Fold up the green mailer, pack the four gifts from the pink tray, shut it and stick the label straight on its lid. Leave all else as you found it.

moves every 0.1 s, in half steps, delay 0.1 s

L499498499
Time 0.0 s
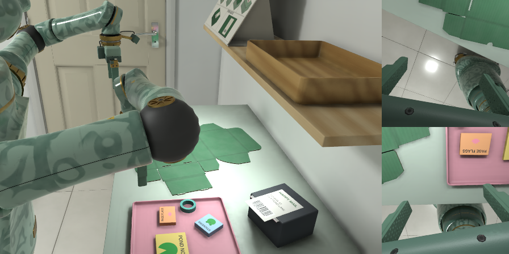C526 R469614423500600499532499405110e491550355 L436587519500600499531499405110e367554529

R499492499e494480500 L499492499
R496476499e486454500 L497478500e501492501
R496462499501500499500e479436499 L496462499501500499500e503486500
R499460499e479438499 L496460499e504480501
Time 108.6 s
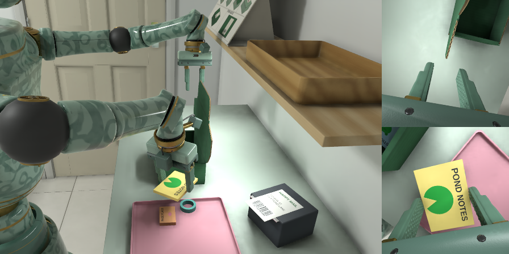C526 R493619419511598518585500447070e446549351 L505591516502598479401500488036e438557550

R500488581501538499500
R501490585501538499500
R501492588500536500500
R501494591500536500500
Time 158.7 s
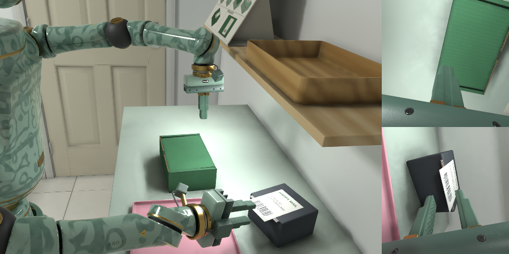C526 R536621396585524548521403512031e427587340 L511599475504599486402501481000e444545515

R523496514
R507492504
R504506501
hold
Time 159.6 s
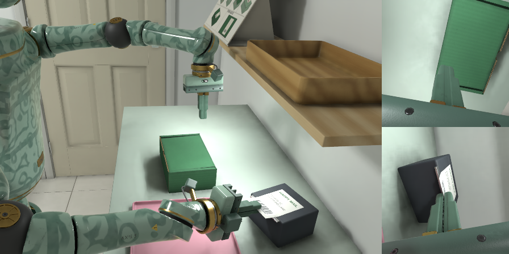C526 R540620399584523548520403511000e431588343 L511599475504599486402501481000e444545515

R513444510
R506442511
R490450519500502500500
R476466530500504500500
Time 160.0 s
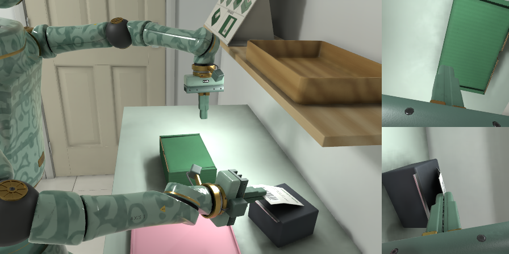C526 R543611401584524548521403512000e435576342 L511599475503599486402501481000e444545515

R458482551500506500500
R444496566500510500500
R439500572499510501500
R437500573499508501500e519490518
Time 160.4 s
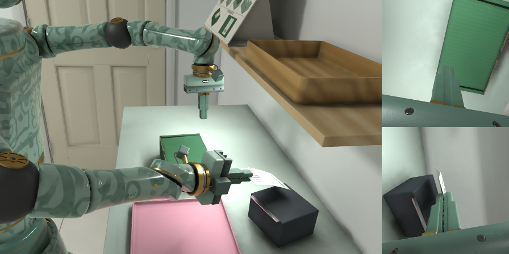C526 R534606411587523544521403510000e437566341 L511599475503599486402501481000e444545515

R436500574500510500500e523496522
R437498576500510500500
R437498576500510500500
R439496574500510500500
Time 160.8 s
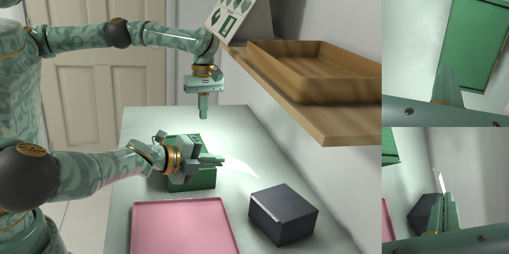C526 R520606427590524537523403509000e442565346 L511599475503599486402501481000e444545515

R437498573500510500500
R436498574500510500500e533536563
R436498574501510499500e532542570
R440498573500508497500e525550575
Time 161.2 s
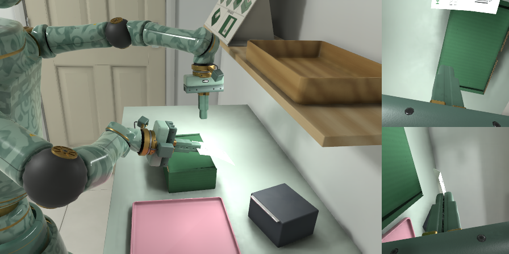C526 R506606444592525530524403507000e449573358 L511599475504599486402501481000e444545515

R447498563499508499500e518550570
R458498549500508500500e509542559
R475498526
hold
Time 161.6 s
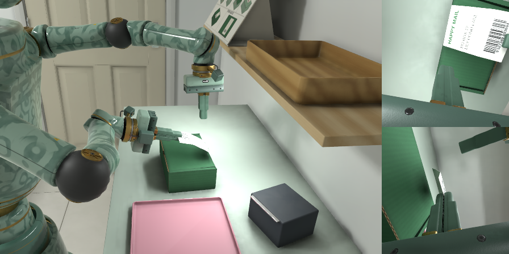C526 R494606458594524525524403506000e453583373 L511599475503599486402501481000e444545515

hold
hold
hold
hold
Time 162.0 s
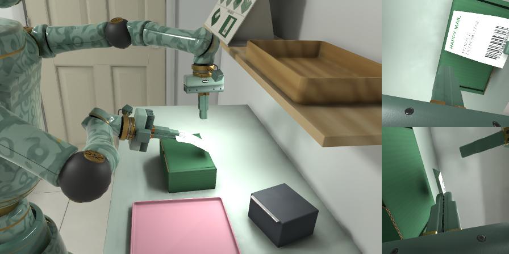C526 R493606458594524524524403505000e453584374 L511599475503599486402501481000e444545515

R497514500 L497528472
R493528499 L494558446
R489534497 L493568438
R487532499 L494562446
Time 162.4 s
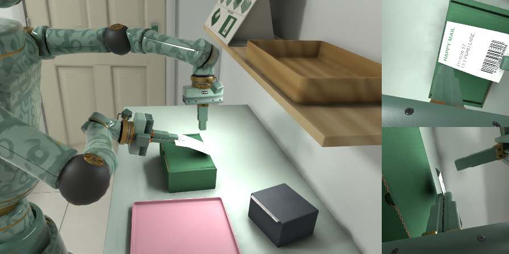C526 R492610458594524524524403505000e452586374 L510607467503599486402501481000e445549510

R487532499 L495552468
R489530497e496510501 L497544486
R493518499 L500532494
L500522500
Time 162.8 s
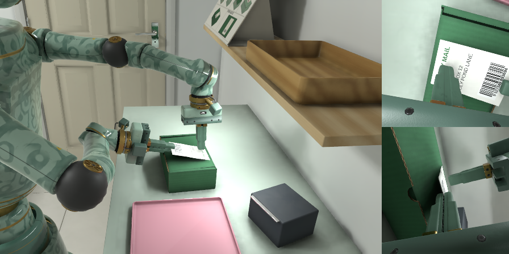C526 R490617458594524524523403505000e450589375 L510619461503599486402501481000e444557502

L499516501
L499514501
L500510500
hold
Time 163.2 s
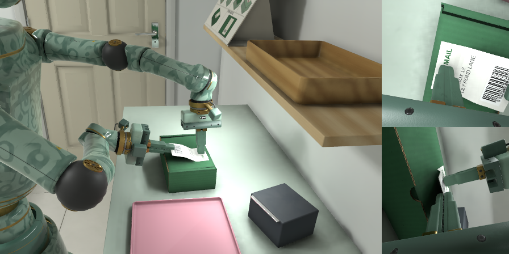C526 R490617458594524524524403505000e450589375 L510621461504599486402501481000e444559502

hold
R497496500500500500512
R493492499
R476492496
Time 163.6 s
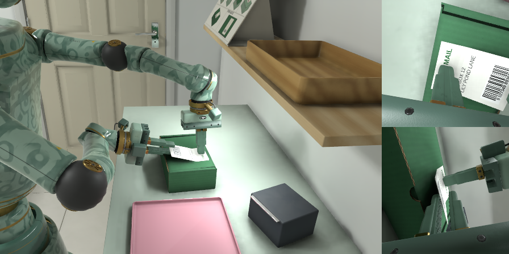C526 R489616458594524524524403506012e450589375 L510621461504599486402501481000e444559501

R459494491500500500503
R469496481
R484498468500500500510 L500506500
R502498443e489474445 L494490500
